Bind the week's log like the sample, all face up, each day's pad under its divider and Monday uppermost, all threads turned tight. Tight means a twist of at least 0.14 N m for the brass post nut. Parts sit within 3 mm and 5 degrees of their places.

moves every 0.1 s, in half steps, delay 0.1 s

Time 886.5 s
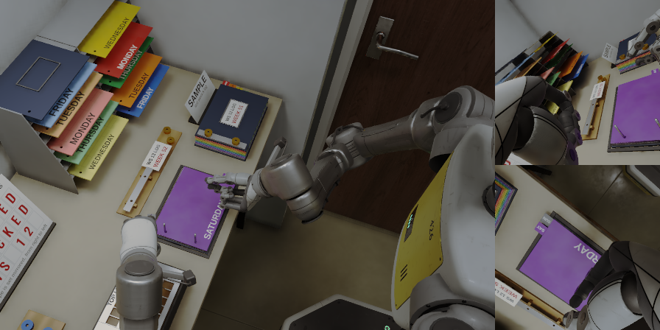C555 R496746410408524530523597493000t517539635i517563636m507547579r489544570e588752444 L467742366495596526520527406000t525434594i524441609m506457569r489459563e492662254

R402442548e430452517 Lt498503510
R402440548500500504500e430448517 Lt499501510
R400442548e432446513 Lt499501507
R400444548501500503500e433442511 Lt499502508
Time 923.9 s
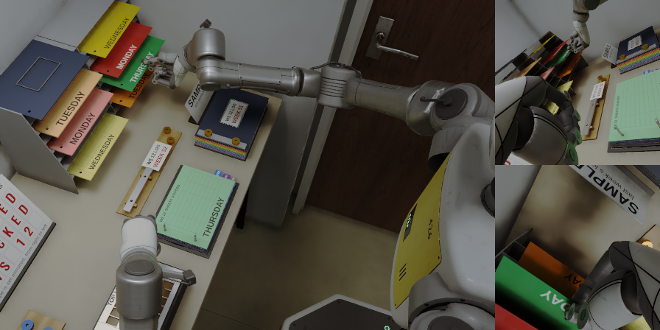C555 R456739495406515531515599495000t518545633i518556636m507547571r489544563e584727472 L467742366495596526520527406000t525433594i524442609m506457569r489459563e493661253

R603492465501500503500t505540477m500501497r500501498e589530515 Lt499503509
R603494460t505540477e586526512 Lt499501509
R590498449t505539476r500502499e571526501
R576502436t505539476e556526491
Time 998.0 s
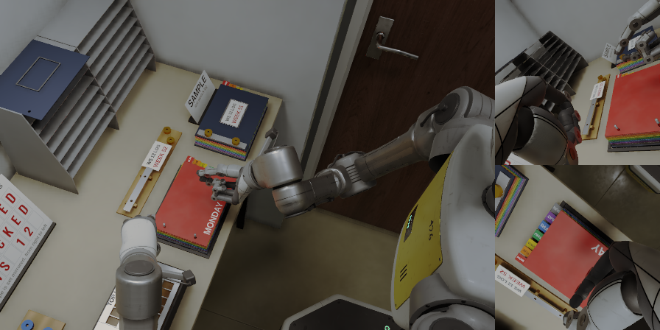C555 R488740413408524529523597493000t517539634i518562635m507547577r489544570e583756428 L467742366495596526520527406000t525432594i524442610m506457569r489459563e492662254

R400432548500500504500m500500502e407444520 Lt499501509
R400432549m500500502e414440521 Lt499501507
R400432549m500500502e416436519 Lt499501509
R400432549501500503500t500499501e420430521 Lt499504509
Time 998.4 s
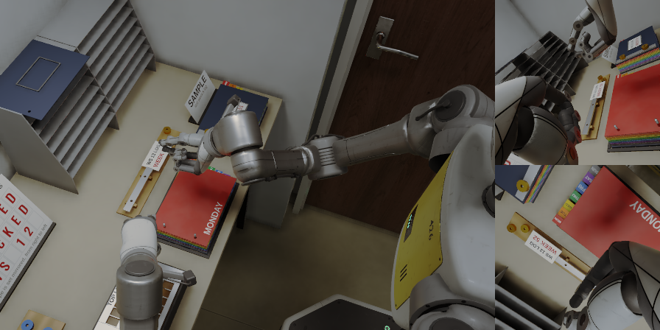C555 R466726423407523530522597493000t517539634i518562635m507547579r489543571e565744432 L467742366495596526520527406000t525432594i524442610m506457569r489459563e493661254

R400436549e425428519 Lt498505510
R401440550500500504500e430426517 Lt499501509
R404450549i499500501e440428514 Lt499503509
R408460549e447430508 Lt499501509
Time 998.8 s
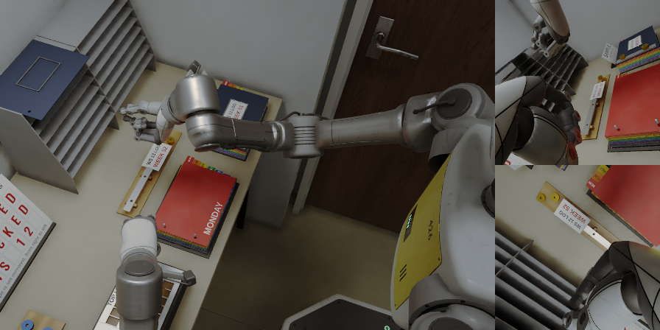C555 R447715433407522530521598493000t516538635i518562635m507547580r489543571e553732435 L467742366495596526520527406000t525432594i524442610m506457569r489459563e493661254

R411474548501500503500 Lt499501509
R416486547 Lt499501507
R429494540 Lt499502507
R446496532 Lt499502510
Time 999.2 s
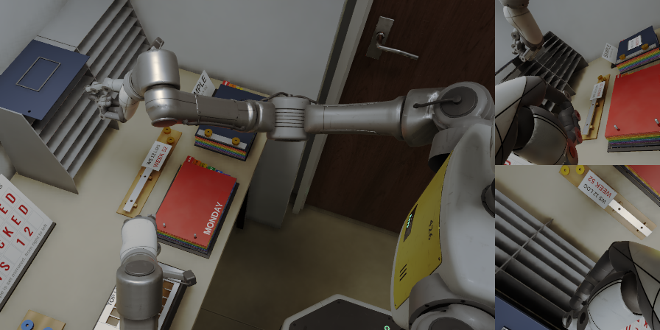C555 R428710442407521530520598493000t516538635i517562636m507547580r489543571e543718436 L467742366495596526520527406000t525432594i524441610m506457569r489459563e493661254

R470500520 Lt499502510
R492500510
hold
hold
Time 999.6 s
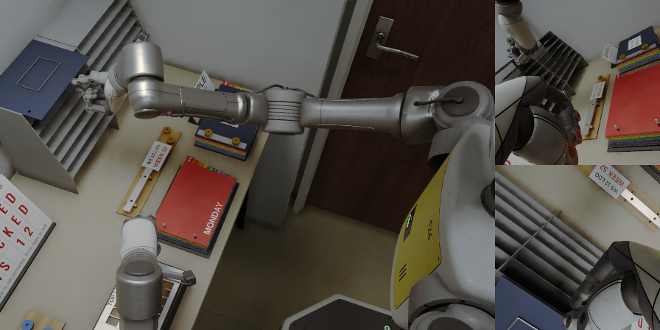C555 R422710445407521530520598494000t516538635i517562636m507547580r489543571e539712436 L467742366495596526520527406000t525432594i524441610m506457569r489459563e493661253

hold
hold
R493500497
R482502492
R479500493
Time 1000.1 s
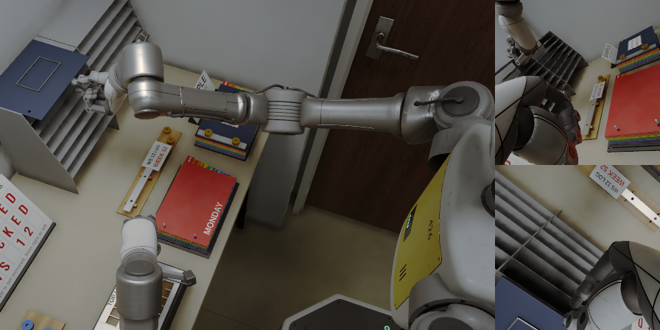C555 R421710445407520530519598494000t516538635i517562636m507547580r489543571e538711435 L467742366495596526520527406000t525432594i524442610m506457569r489459563e493661253

R481500499
R483498504
R486498507
R489496506 Lt499501506
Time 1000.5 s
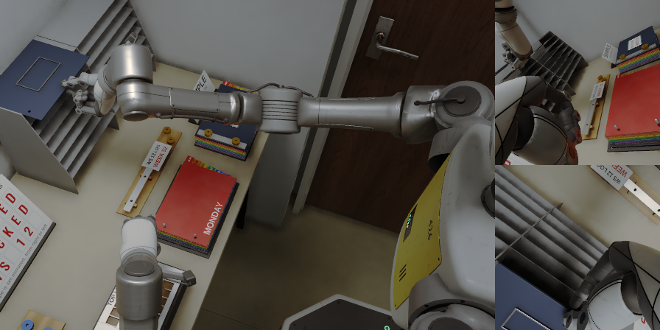C555 R416710445407521530520598494000t516538635i517562636m507547580r489543571e535707433 L467742366495596526520527406000t525432594i524442610m506457569r489459563e493661254

R490498504 Lt499501507
Lt499502508
R501498503 Lt499502507
Lt498505510
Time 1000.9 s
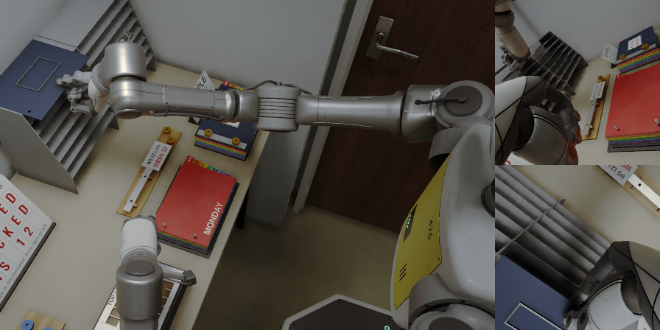C555 R413710446407521530520598494000t516538635i517562636m507547580r489543571e534705433 L467742366495596526520527406000t525432594i524442610m506457569r489459563e493661254

Lt499501509
Lt499501507
Lt499501509
Rt501505500i501495500
Rt501506500i501493500 Lt499504509
Rt501506499 Lt498505510
Rt501506498i501494498 Lt499501509
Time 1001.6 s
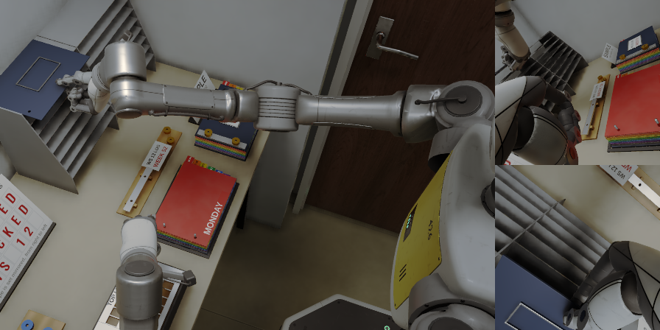C555 R413710446407520530520598494000t517541635i518559636m507547580r489543571e534705433 L467742366495596526520527406000t525432594i524442610m506457569r489459563e493661253

Rt503522490i504479490m500500498r500500498 Lt499503509
Rt505538480i507465479m500500496r500500497 Lt499501509
Rt506545473i509460472r500500497 Lt499502508
Rt506543474m500500497r500500497 Lt498504510
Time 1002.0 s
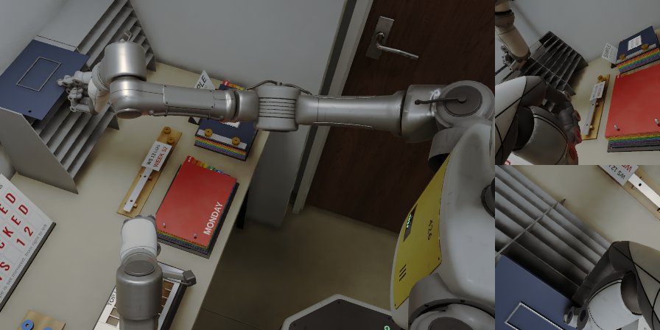C555 R413710446407520530519598494000t517543634i518556635m507547577r489543569e534705433 L467742366495596526520527406000t525432594i524442610m506457569r489459563e493661253

Rt506542475i509459472m500500497r500500497 Lt499501508
Rt505541476m500500497r500500497 Lt499502508
Rt505541476m500500497r500500497
Rt505541476m500500497r500501497 Lt499502510
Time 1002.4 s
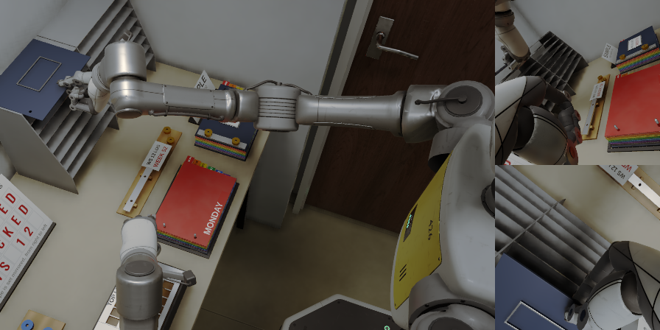C555 R413710446407520530519598494000t518544633i518556635m507547574r489543566e534705433 L467742366495596526520527406000t525433594i524442610m506457569r489459563e493661253

Rt505541476m500500497r500501497 Lt498504510
Rt505541476m500500497r500501497
Rt505540476m500500497 Lt499501507
Rt505540476m500501498r500501498
R506500500t505540476m500501498
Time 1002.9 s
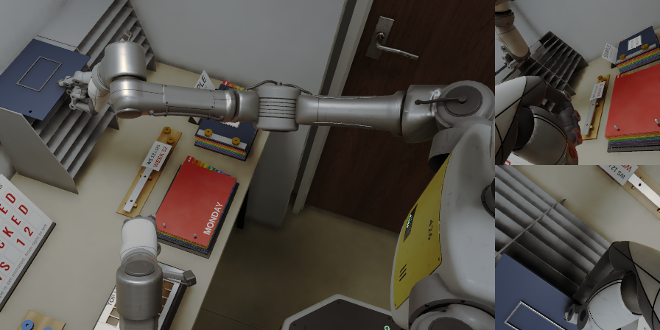C555 R413710446407520530519598494000t518544633i518556635m507547569r489545561e534705433 L467742366495596526520527406000t525433594i524442610m506457569r489459563e493661253

R519498495501500503500t505540476m500501499r500502499
R539496490503502508500t505540476e522542505
R563496483505500515500t505540476e541570510
R583492476505500519500t505540476i509458471
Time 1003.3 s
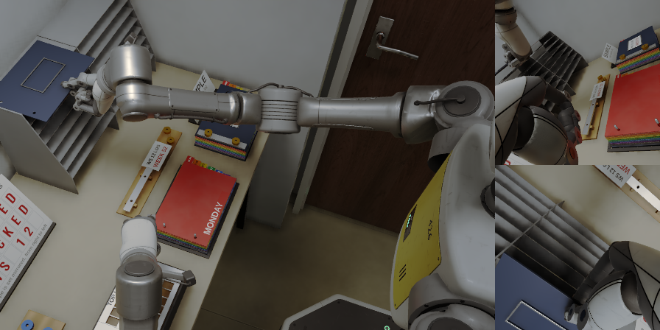C555 R417710444406518531517598495000t518545633i518557636m507548568r489547560e537710434 L467742366495596526520527406000t525432594i524442610m506457569r489459563e493661253

R598490471506500522500t505540476
R606490468506500518500t505540476
R607494466502500510500t505540476e556566506
R605498466t505540476e549556496
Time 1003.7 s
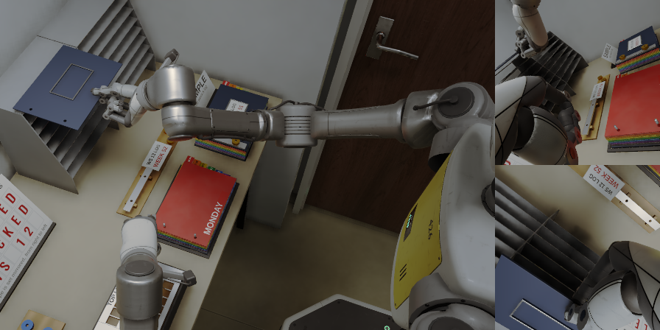C555 R439708437405504531504600499000t518545633i518556635m507548568r489547560e553731438 L467742366495596526520527406000t525432594i524442610m506457569r489459563e493661253

R599510465t505540476e548552494
R595522464502502501500t505540476e551552491 Lt499501508
R588542461t505540476e557554487
R581556460502500501500t505540476e564554485
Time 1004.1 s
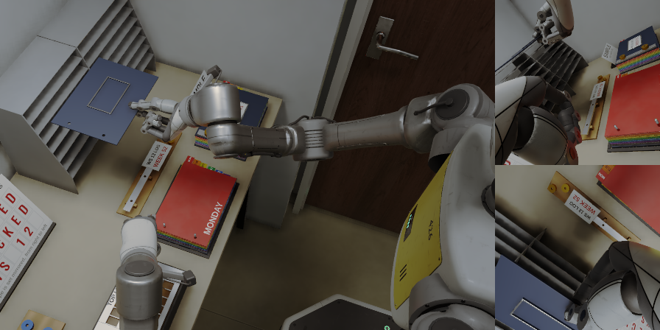C555 R457711431405503531503600499000t518545633i518556635m507548568r489547560e561739437 L467742366495596526520527406000t525432594i524442610m506457569r489459563e493661254

R580564459504500500500t505540476e569554485
R580566459t505540476e572552482 Lt499501507
R578568457t505540476e577550482 Lt499502508
R578568457502500501500t505540476e579544483 Lt498505510
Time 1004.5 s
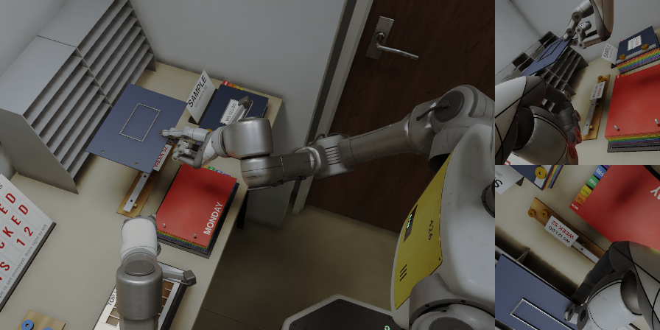C555 R474724422405503531504600501000t518545633i518556635m507548568r489547560e576751433 L467742366495596526520527406000t525432594i524442610m506457569r489459563e493661254

R578570459503500499500t505540476e582540484 Lt498505511
R578568459503500499500t505540477e583536482 Lt499501507
R578568459t505540477e585532483 Lt498504510
R575568460503500499500t505540477i509458471e586526486 Lt499501510
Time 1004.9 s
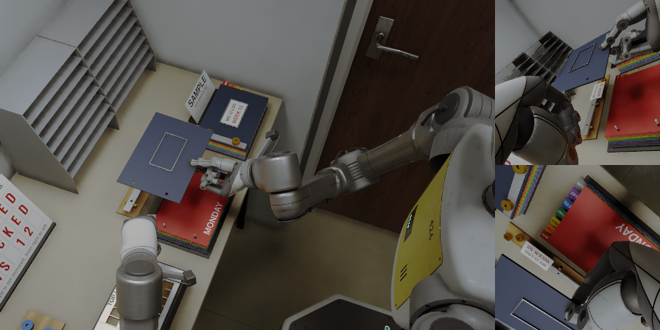C555 R492740411405503531504600503000t518544633i518556635m507548568r489547560e598761428 L467742366495596526520527406000t525433593i524442609m506457569r489459563e493662254

R561564467t505540476e576518490 Lt499501507
R544560477502500501500t505540476e562512496 Lt499501510
R526556489t505540476 Lt498504511
R513550495t505540477 Lt499501510
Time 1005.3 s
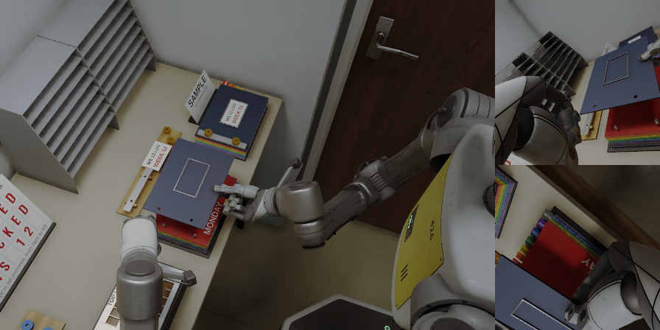C555 R503754405405503531504600504000t518544633i518556635m507548568r489547560e612764427 L467742366495596526520527406000t525432594i524442610m506457569r489459563e493662254

R504540500t505540477 Lt499502507
R504532502t505540476 Lt499502510
R504518502t505540476 Lt499503510
Rt505540477
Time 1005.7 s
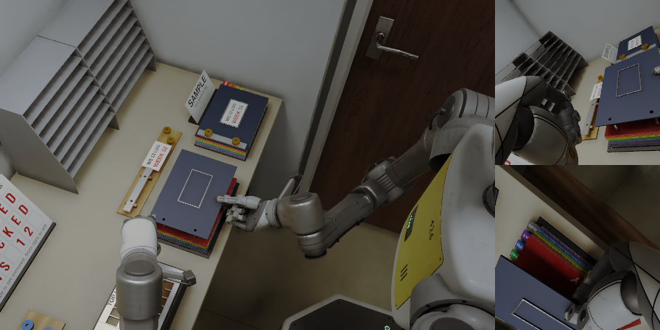C555 R504762405405503532504600504000t518544634i518556635m507548568r489547560e615764427 L467742366495596526520527406000t525432594i524442610m506457569r489459563e492662254

Rt505540477 Lt499502508
Rt505540477 Lt498504510
Rt505540477 Lt499501506
Rt505540477
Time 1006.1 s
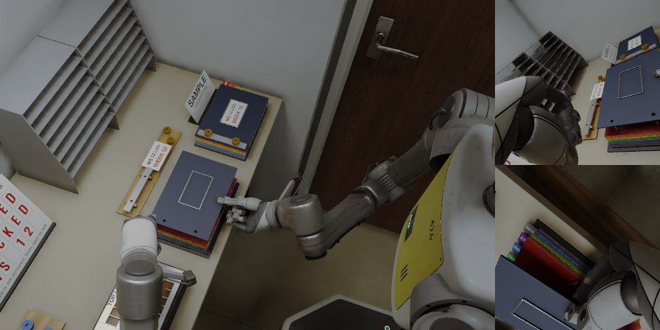C555 R504763405405503531504600504000t518544634i518556635m507548568r489547560e615764428 L467742366495596526520527406000t525433594i524442610m506457569r489459563e493662254

R500498500t505540477 Lt499501507
R500496500t505540477
Rt505540477
Rt505540477
Rt505540477 Lt499501507
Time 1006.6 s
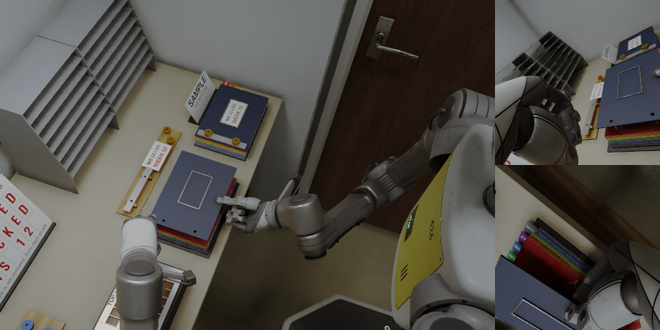C555 R504762405405503531504600504000t518544634i518556635m507548568r489547560e615764428 L467742366495596526520527406000t525432594i524442610m506457569r489459563e493662254

Rt505540477
R502500501504500500500t505540477
R500504500512500496500t505540477
R500506500513500495500t505540477
R500508500t505540477
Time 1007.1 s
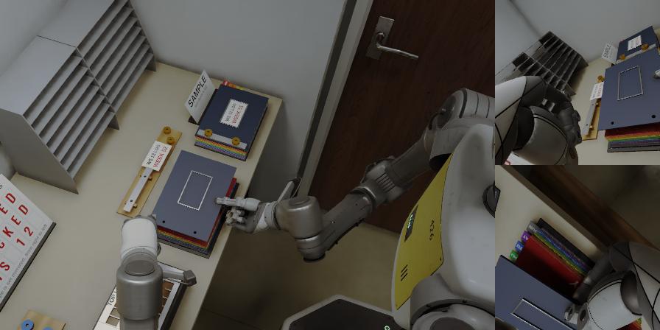C555 R503763405405503532507599510000t518544634i518556635m507548568r489547560e613764428 L467742366495596526520527406000t525432594i524442610m506457569r489459563e493662254

R502510501t505540477
R504514502t505540477 Lt499501508
R504512502t505540477
Rt505540477
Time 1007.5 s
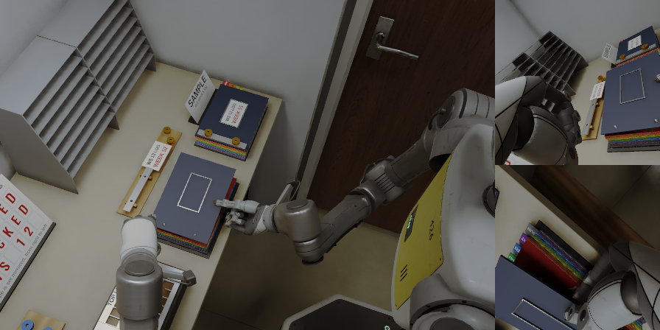C555 R503766405405504532507599511000t518544634i518556635m507548568r489547560e614764428 L467742366495596526520527406000t525432594i524442610m506457569r489459563e493662254

Rt505540477
Rt505540477 Lt499501507
Rt505540477 Lt499502508
R503498499497500497500t502522491i504476489 Lt498505510
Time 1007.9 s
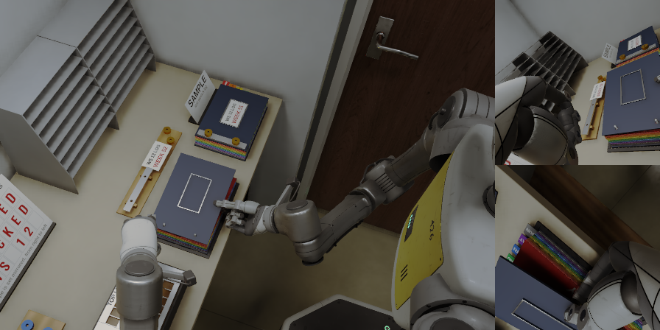C555 R503766405405504532507599511000t518544634i518556635m507548568r489547560e614764428 L467742366495596526520527406000t525432594i524442610m506457569r489459563e493662254

R503496499491500490500t500501500i500499500 Lt498505511
R502496501485500485500t500499500i500501500 Lt499501507
R501496503483502482500 Lt498504510
R500494500484502481500t500500499i500500499 Lt499500509
